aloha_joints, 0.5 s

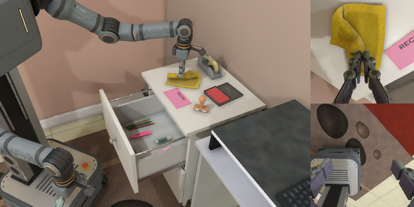R joints 0 0 97 0 -96 0, 423 -216 184, 0 0 -100, 0 -100 0, 106. L joints 36 31 60 25 -100 -6, 553 471 317, 0 1 -100, 17 -99 -1, 4. Torso joints 631. Camera 870 -521 1048, -31 68 -67, 91 41 0
[0.633, 0.549, 1.050, 0.435, -1.742, -0.100, 0.03, -0.009, -0.001, 1.688, -0.002, -1.679, 0.000, 1.00, 0.631]

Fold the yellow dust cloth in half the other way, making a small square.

[0.608, 0.514, 1.060, 0.414, -1.713, -0.078, 0.28, -0.009, -0.001, 1.688, -0.002, -1.678, 0.000, 1.00, 0.631]
